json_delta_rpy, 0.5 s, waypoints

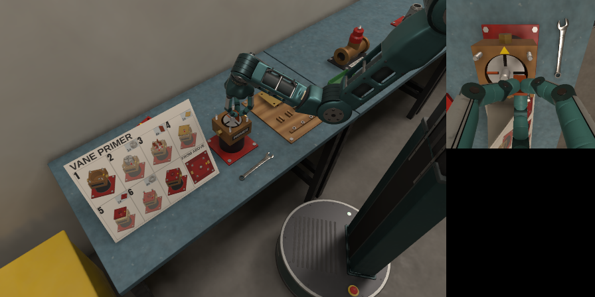R 508 -95 188, 1 2 -100, -34 94 2, 3, tips 0 -10 150, 7 4 151, -11 6 152. Base. Camera 395 659 950, 14 -60 -78, -98 -19 -2

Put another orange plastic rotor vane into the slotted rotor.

{"arm": {"position": {"x": 0.0, "y": 0.0, "z": -10.0}, "rotation": {"roll": 0.2, "pitch": -0.4, "yaw": 0.0}, "grip": 0.00, "thumb": {"thumb_x": 0.0, "thumb_y": 4.0, "thumb_z": -1.9}, "index": {"index_x": -8.2, "index_y": -5.0, "index_z": -4.8}, "middle": {"middle_x": 11.0, "middle_y": -6.4, "middle_z": -6.1}}, "base": {"forward": -0.2, "left": 0.0, "turn_left": 0.0}}
